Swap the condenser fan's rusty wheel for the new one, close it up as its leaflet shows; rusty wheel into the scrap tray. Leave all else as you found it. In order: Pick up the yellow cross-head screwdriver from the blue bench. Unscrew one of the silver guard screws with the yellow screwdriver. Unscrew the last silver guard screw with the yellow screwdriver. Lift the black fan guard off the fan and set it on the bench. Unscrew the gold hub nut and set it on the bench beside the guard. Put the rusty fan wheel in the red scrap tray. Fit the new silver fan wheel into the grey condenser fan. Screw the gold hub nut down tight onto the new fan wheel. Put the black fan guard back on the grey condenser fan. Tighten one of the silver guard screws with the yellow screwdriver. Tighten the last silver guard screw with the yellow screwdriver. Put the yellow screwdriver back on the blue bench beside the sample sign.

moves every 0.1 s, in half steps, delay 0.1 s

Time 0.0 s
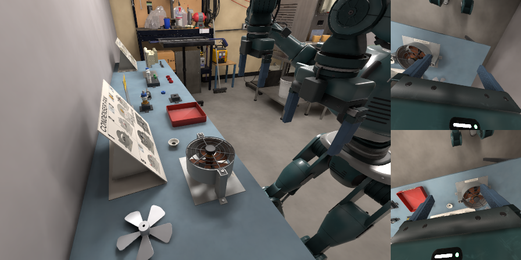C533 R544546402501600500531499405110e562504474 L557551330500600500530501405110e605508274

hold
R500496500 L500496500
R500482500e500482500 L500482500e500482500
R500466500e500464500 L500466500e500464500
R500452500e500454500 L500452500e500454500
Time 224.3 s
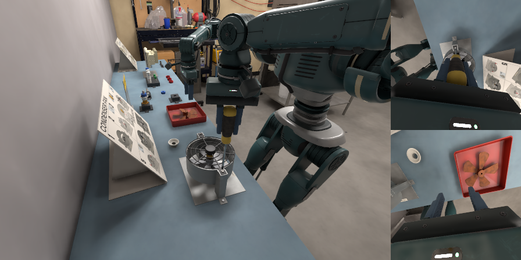C533 R489581449500600500470500595058e519516517 L517559345499600498400499498029e574496297

L500514500500478500500
L500512500500544500500
L500508500500592500500
L500506500500618500500
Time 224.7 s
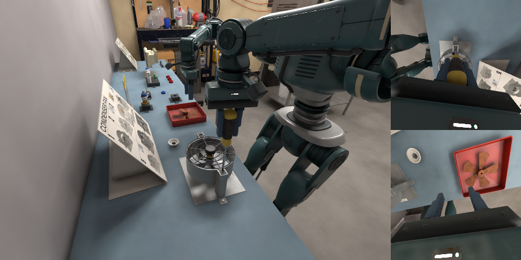C533 R489581449500600500470500595058e519516517 L517561345500600497400500498029e573495298

L500506500500624500500
L498506500502622500500e504516492
L498506498502624500500
L498506500502622500500
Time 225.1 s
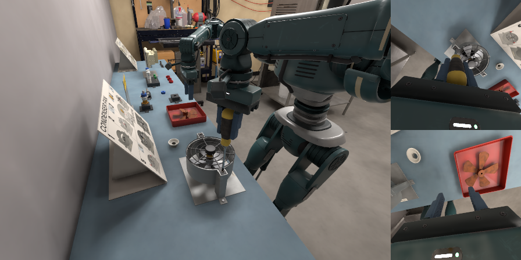C533 R489581449500600500470500595058e519516517 L517561345498600498434500575029e573499296

L500506500500624500500
L500506500500622500500
L498506500502622500500e504514492
L498506498502624500500
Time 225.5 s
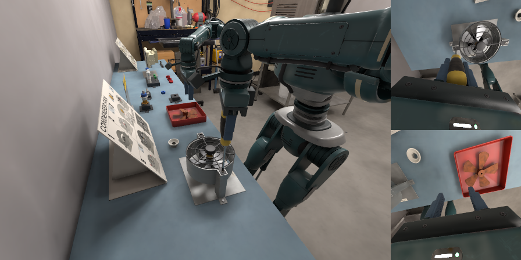C533 R489581449500600500470500595058e519516517 L517561345497600500514500599029e574503295

L498506500502624500500
L498506500502624500500
L498506500502624500500e496516498
L500506500502622502500
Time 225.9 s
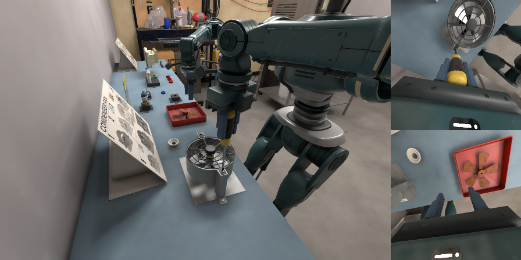C533 R489581449500600500470500595058e519516517 L517561345499600502585499552029e573505294

L500506500502622502500
L498506500502622500500e496510500
L498506500502622500500
L500506500500624500500
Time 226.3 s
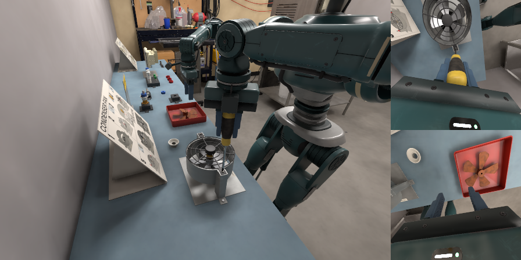C533 R489581449500600500470500595058e519516517 L517561345501600503595499469029e572508294

L500506500502624502500
L500506500502624500500
L498506500502614500500e496504502
L498506500500576500500
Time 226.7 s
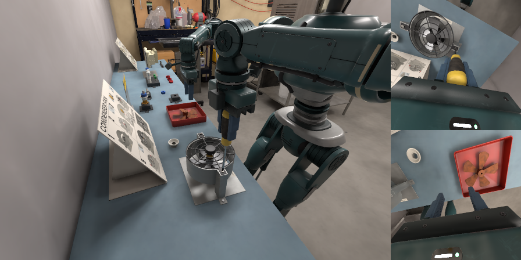C533 R489581449500600500470500595058e519516517 L517561344503600501537500407029e571510294

hold
L500506500
hold
L500504500
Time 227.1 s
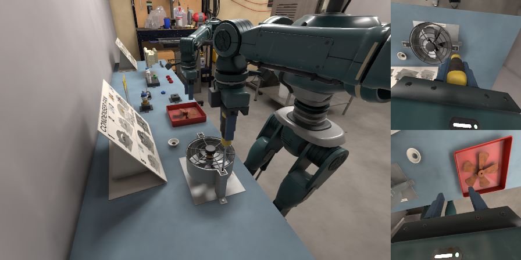C533 R489581449500600500470500595058e519516517 L517561345503600500516500401029e571510295

L500496500
L500490500500494500500
L500488502500454500500
L500494502500408500500
L498498500500384500500
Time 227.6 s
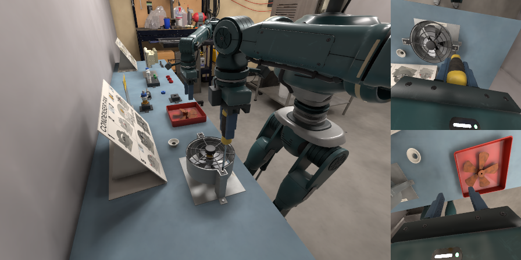C533 R489581449500600500470500595058e519516517 L517560345503600500528500404029e571509295

L498500500500378502500
L500498500500378502500e508486498
L500500500500382500500
L500500500500380500500
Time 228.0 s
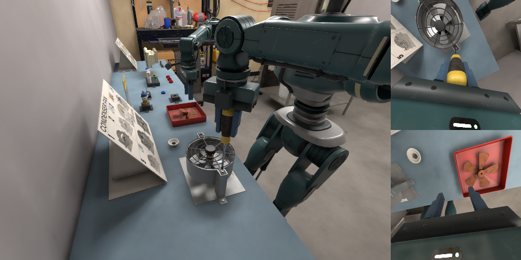C533 R489581449500600500470500595058e519516517 L517559345501600502591500458029e572508294

L500500498500378500500e508484500
L500498498500380500500
L500498500500378500500
L500500500500378500500
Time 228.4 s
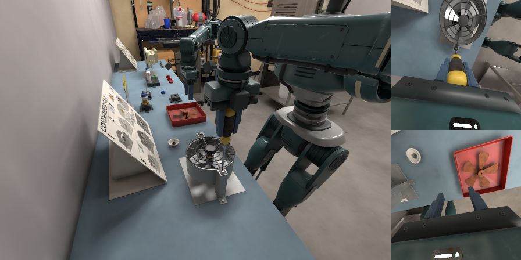C533 R489581449500600500470500595058e519516517 L517559345499600503591500542029e574504294

L500500500500380500500e502484504
L500498500500380500500
L500498500500378500500
L502500498500380500500e500484506
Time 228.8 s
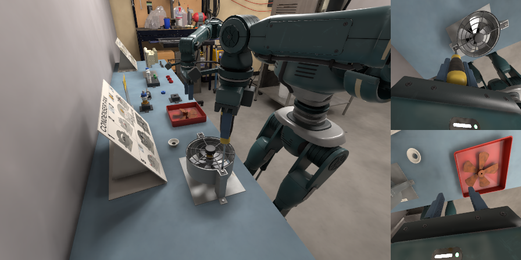C533 R489581449500600500470500595058e519516517 L517559345497600502526499597029e574502295

L502500498498378500500
L500498500498380500500
L500500502500380500500e498480510
L500500500500378500500
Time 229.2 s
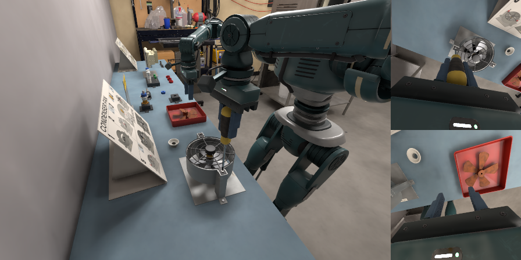C533 R489581449500600500470500595058e519516517 L517559345497600499443500582029e574499296

L502498500500378500500
L502498500500380500500
L502500500500386500500e498480510
L500508500500426500500
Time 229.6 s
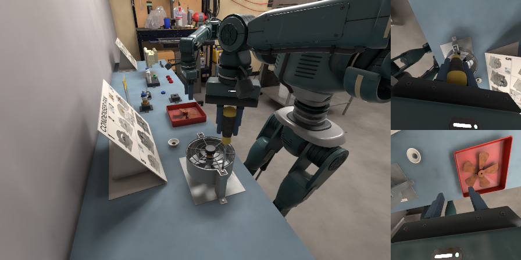C533 R489581449500600500470500595058e519516517 L517559345499600498400499509029e574495298

L500514500500478500500
L500514500500540500500
L500508500500586500500
L500506500500608500500
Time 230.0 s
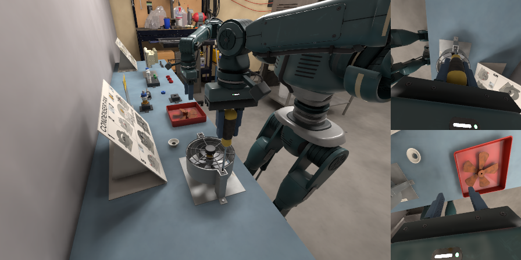C533 R489581449500600500470500595058e519516517 L517561345500600498401500488029e573494298

L498506500500614500500
L498506498500612500500e504514492
L498506498502612500500
L498506500502614500500
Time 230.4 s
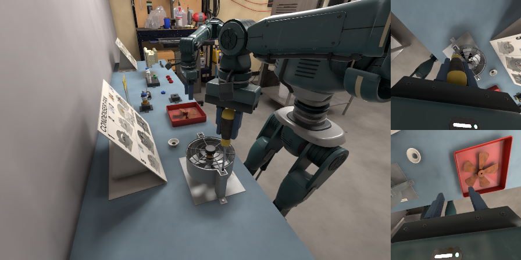C533 R489581449500600500470500595058e519516517 L517561345498600498421500562029e573498297

L498506500500612500500
L498506500502612500500
L498506500502614500500e504514492
L498506500502614502500
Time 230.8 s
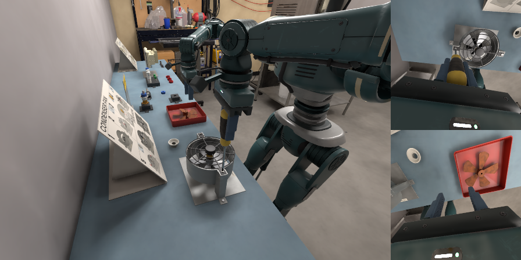C533 R489581449500600500470500595058e519516517 L517561345498600500490500599029e574501295

L500506500502614502500
L498506500502614502500
L498506500502616500500e498512498
L498506502502616500500
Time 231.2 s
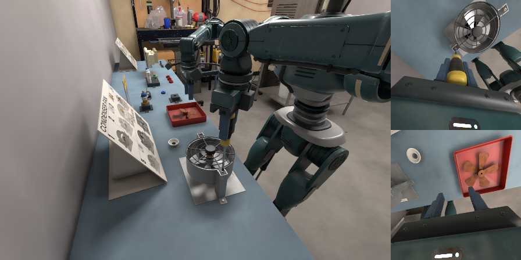C533 R489581449500600500470500595058e519516517 L517561345498600502564500577029e574504294

L500506502500610502500
L500506502500572502500
L498506500502534502500
L498506500
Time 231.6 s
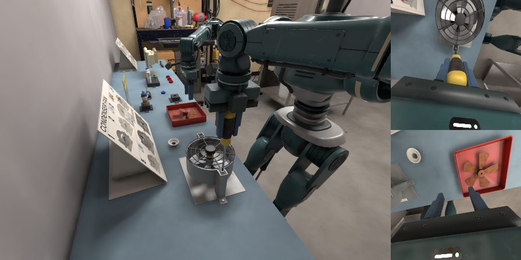C533 R489581449500600500470500595058e519516517 L517561345500600502598500520029e573506294

hold
L498504502500504500500
L500496500500492502500
L500486500502478502500
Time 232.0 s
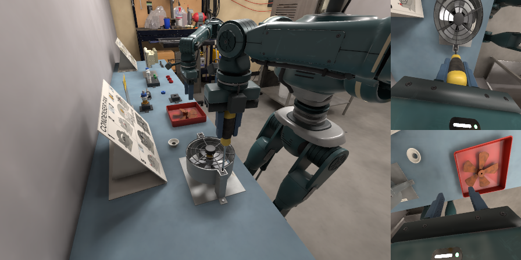C533 R489581449500600500470500595058e519516517 L517561345500600503598499518029e573506294

L498464500502462502500
L496446506500450500500
L490432522498424498500e487450526
L483426540498400496500
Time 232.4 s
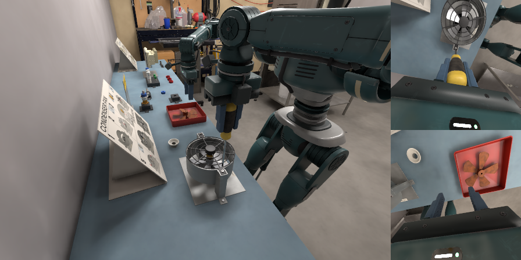C533 R489581449500600500470500595058e519516517 L516555345499600503591500541029e574503295

L479432558498388498500
L476446571498384498500
L474462581498384500500e460446571
L472476585498384500500
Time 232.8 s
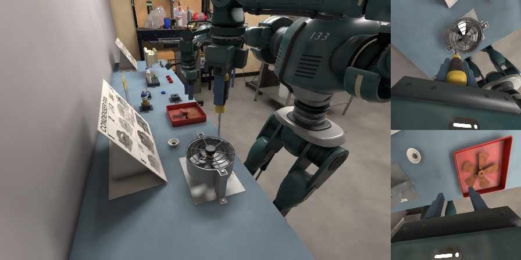C533 R489581449500600500470500595058e519516517 L512541356499600501537499593029e567492305

L472490589498384502500
L474502589498384502500
L474516589498382502500
L476528585498382502500e470478585
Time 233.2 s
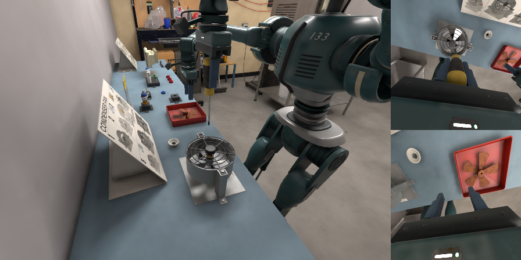C533 R489581449500600500470500595058e519516517 L506538374499600499456500590029e559483321

L482546572498384504500e474484579
L487560558498390504500e479494564
L493562536500414504500e483504542
L496552516500442502500e490506522
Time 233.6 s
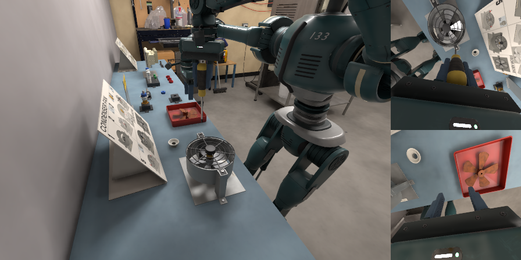C533 R489581449500600500470500595058e519516517 L502547390499600497404500529029e552480337

L500534502500472502500
L502518500500490500500
L500508500
L500504500
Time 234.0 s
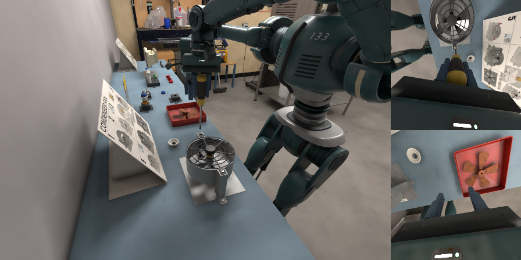C533 R489581449500600500470500595058e519516517 L502555392499600497400499502029e551481340

hold
hold
hold
L502510500
L504520502
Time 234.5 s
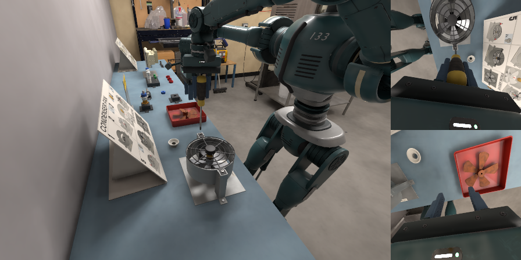C533 R489581449500600500470500595058e519516517 L502556392500600497400500502029e551481340

L502522502
L500514500
L500510500
L500508500
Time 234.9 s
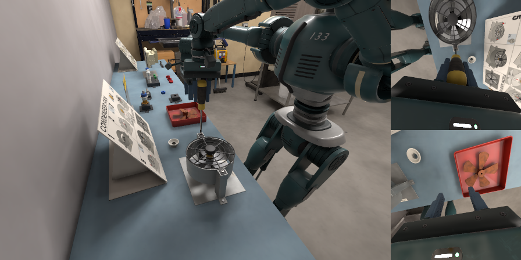C533 R489581449500600500470500595058e519516517 L502560392500600497400500502029e550483341

L500506500
hold
hold
L500506500500548500500
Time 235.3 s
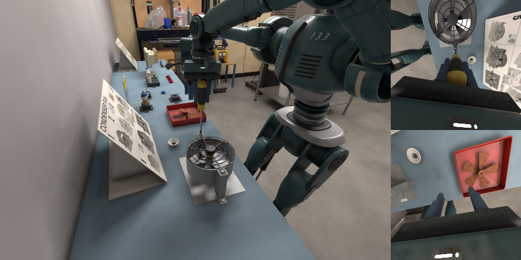C533 R489581449500600500470500595058e519516517 L502560392499600497400499502029e550483341

L500508500500596500500
L500508500500620500500
L498508500500622500500
L498508500500622500500
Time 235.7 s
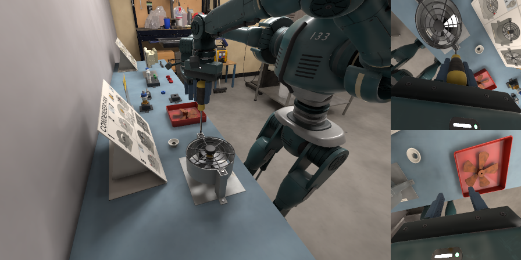C533 R489581449500600500470500595058e519516517 L502560392497600497421499562029e549486337

L498508500502622498500
L498508502502624500500
L498508502502624500500e494528480
L500508502502622500500e494526484
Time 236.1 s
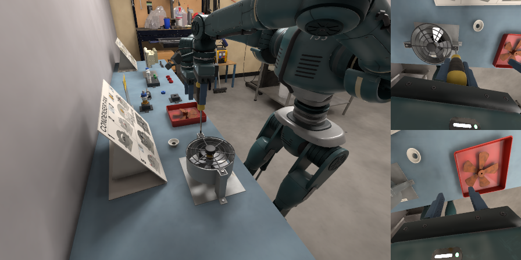C533 R489581449500600500470500595058e519516517 L502560392497600500497500600029e547492333

L498508502502622500500e494530484
L500508502502622500500e494530486
L500508504502622498500e494530490
L500508504502622498500e494528492
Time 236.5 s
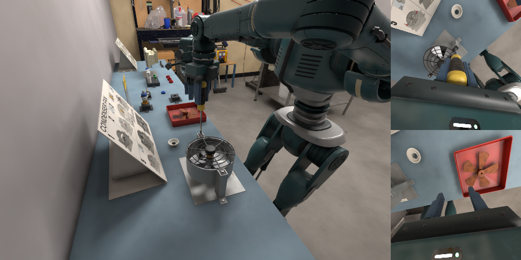C533 R489581449500600500470500595058e519516517 L502560392498600502574501567029e546497330

L500508504502624498500
L500508504504622498500
L500508504504624498500
L500508504504622498500
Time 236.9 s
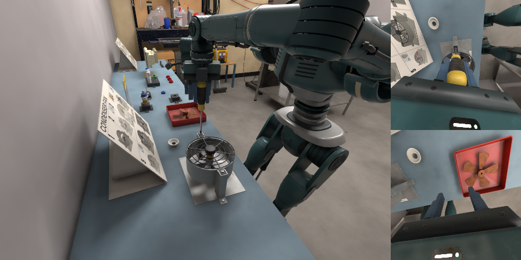C533 R489581449500600500470500595058e519516517 L502560392500600502599500485029e544502330

L502508504502620498500
L502508504502622498500
L502508504504624498500
L502508504504624498500e496514502
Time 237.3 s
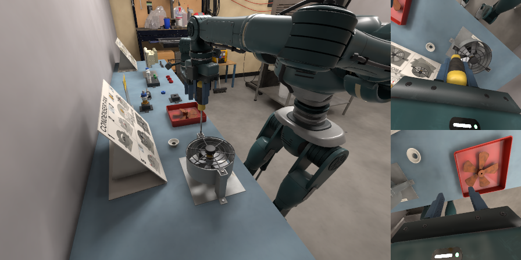C533 R489581449500600500470500595058e519516517 L502560392502600500553499415029e543506330

L502508504502616498500
L502508504502572498500
L500508502502530498500
hold
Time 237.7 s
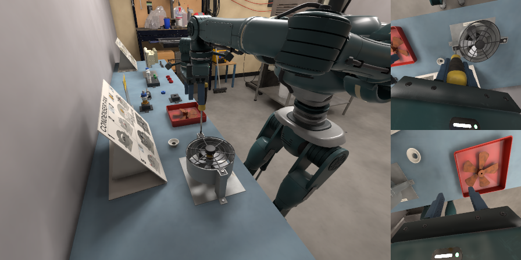C533 R489581449500600500470500595058e519516517 L502560392502600498491498400029e542508331

hold
L500498500
L498490498504492498500
L498488496502452500500
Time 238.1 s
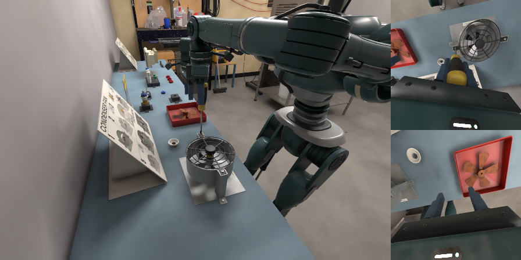C533 R489581449500600500470500595058e519516517 L502560392503600499490499401029e542508331

L498492498500408500500
L500498500500384500500
L500500500500380500500
L500500500500380500500e508480494
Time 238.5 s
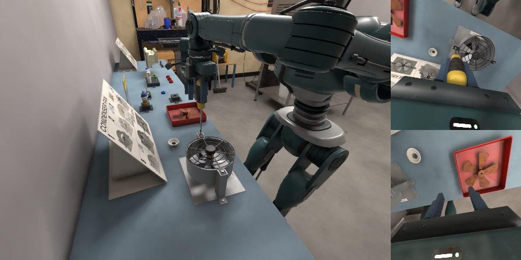C533 R489581449500600500470500595058e519516517 L502559392503600501553500415029e543506330

L500498500500380500500
L500498500500382502500
L502500500500380502500
L502500498500378500500
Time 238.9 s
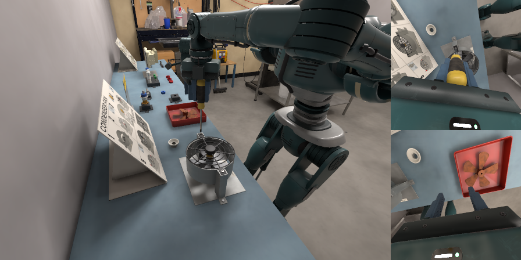C533 R489581449500600500470500595058e519516517 L502559392501600503599500485029e544503329

L500500500502380500500e508474502
L500498500500380500500
L502498500500380500500
L502498500500380500500
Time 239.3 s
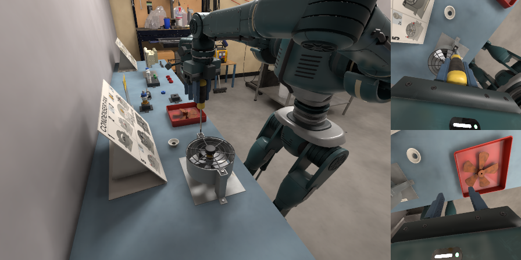C533 R489581449500600500470500595058e519516517 L502559392498600503575499566029e546498329

L500500500500378500500
L500500502500378500500
L500500502500378500500e508466520
L500498502500380500500
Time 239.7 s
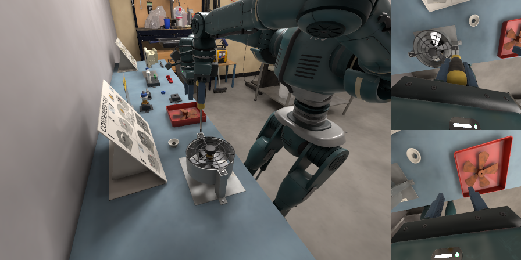C533 R489581449500600500470500595058e519516517 L502559392497600501497499600029e547493331

L500498500500380500500
L500498500500378500500
L500498500500380502500
L500498500498380500500
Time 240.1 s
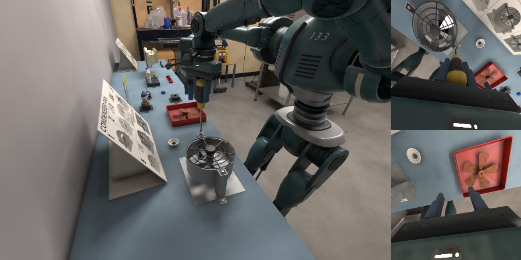C533 R489581449500600500470500595058e519516517 L502559392497600498422499562029e549486336

L500500500500388500500
L498508500500428500500
L500516500500478500500
L500514500500544500500
